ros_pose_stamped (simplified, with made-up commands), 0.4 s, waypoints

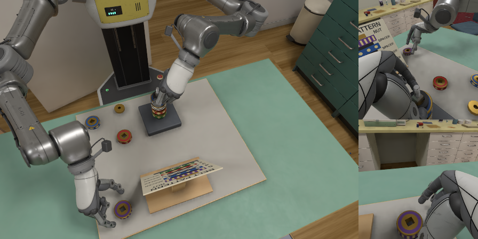R 887 -209 867, 24 44 -86, 87 -49 -1, 49, tips 11 6 134, 16 96 135, 7 47 80, -11 43 71. L 622 -5 963, -25 -42 -87, -87 49 1, 19, tips 15 -23 122, 18 -71 123, 7 -47 72, -11 -45 64. Base. Camera 1077 -111 1561, -49 20 -84, 34 94 3
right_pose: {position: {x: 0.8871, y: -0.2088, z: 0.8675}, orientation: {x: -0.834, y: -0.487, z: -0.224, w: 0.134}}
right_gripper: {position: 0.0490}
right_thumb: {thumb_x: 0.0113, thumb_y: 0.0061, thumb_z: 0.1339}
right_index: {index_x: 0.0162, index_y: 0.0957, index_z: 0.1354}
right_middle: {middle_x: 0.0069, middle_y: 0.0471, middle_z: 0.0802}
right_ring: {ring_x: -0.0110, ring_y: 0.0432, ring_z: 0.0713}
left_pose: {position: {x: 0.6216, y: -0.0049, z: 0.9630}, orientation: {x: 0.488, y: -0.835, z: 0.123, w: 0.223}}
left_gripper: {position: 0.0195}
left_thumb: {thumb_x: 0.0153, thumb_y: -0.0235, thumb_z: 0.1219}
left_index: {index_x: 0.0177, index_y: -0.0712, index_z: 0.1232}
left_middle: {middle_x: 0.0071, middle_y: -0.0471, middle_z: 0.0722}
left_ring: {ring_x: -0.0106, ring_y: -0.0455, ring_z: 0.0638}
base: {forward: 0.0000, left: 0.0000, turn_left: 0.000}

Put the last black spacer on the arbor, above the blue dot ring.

right_pose: {position: {x: 0.8910, y: -0.2038, z: 0.8575}, orientation: {x: -0.832, y: -0.488, z: -0.225, w: 0.136}}
right_gripper: {position: 0.0426}
right_thumb: {thumb_x: 0.0123, thumb_y: 0.0101, thumb_z: 0.1309}
right_index: {index_x: 0.0162, index_y: 0.0898, index_z: 0.1307}
right_middle: {middle_x: 0.0069, middle_y: 0.0472, middle_z: 0.0799}
right_ring: {ring_x: -0.0110, ring_y: 0.0439, ring_z: 0.0708}
left_pose: {position: {x: 0.6216, y: -0.0045, z: 0.9638}, orientation: {x: 0.484, y: -0.837, z: 0.121, w: 0.224}}
left_gripper: {position: 0.0184}
left_thumb: {thumb_x: 0.0153, thumb_y: -0.0236, thumb_z: 0.1222}
left_middle: {middle_x: 0.0070, middle_y: -0.0471, middle_z: 0.0723}
left_ring: {ring_x: -0.0106, ring_y: -0.0455, ring_z: 0.0639}
base: {forward: 0.0003, left: -0.0002, turn_left: 0.000}
